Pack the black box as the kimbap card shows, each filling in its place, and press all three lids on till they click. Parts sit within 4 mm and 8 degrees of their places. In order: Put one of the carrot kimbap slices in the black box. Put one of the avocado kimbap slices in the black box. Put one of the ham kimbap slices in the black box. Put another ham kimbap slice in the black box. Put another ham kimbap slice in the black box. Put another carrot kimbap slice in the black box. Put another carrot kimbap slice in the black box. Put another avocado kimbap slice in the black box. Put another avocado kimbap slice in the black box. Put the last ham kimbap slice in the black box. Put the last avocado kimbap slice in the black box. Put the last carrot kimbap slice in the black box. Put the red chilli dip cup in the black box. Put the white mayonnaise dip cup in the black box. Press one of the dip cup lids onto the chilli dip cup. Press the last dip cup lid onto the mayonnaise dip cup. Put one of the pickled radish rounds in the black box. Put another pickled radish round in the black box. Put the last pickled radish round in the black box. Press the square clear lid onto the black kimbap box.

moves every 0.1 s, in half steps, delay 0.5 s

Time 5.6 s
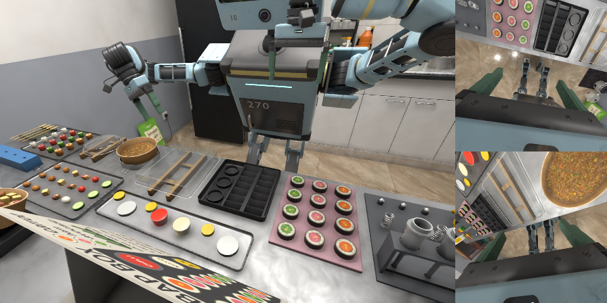C532 R431573428539590482432542560110e403553509 L542538396500600499409500540110e611507373

R524490479504488516500e503470455 Le500500500
R522490483503490515500e505468459 Le500500500
R518490485503492515500e508468463
R515488486503492515500e508466467 Le500498500
R513488487503494515500e510462471
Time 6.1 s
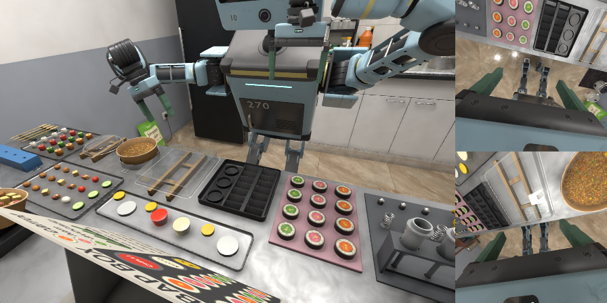C532 R440572419533594490421534551110e402549494 L542537396500600499409500540110e611507374

R509490489503496515500e510466476
R507488492503496515500e510472476
R506488494502496513500e509474480
R503492495503496511500e508476486
R503492495501498510500e510474487
